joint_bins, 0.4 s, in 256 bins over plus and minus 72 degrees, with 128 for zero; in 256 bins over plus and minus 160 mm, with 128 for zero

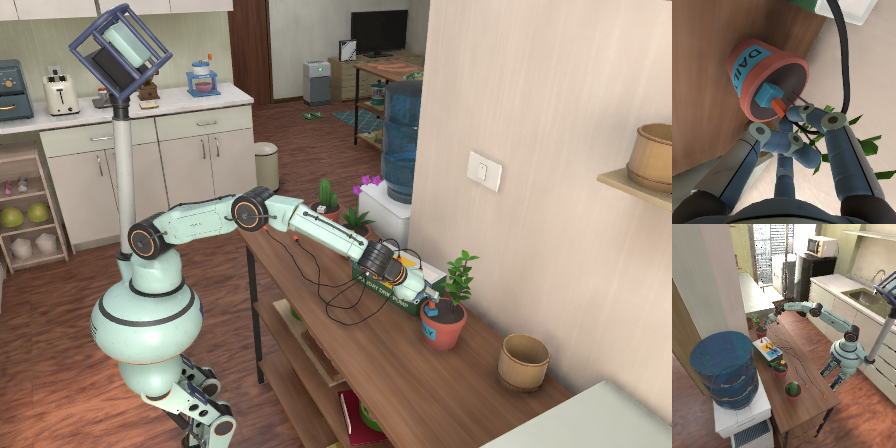R joints 50 56 48 50 47 -70, 598 -537 157, 71 -7 -71, 70 -8 71, 18, tips 0 28 100, 9 7 145, -9 7 145. Torso joints 284. Base. Camera -181 -1401 1017, 42 77 -48, 88 -48 1

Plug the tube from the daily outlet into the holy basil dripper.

128 129 129 129 127 126 12 128 128 128 128 128 128 128 128 128 128 128 128 128
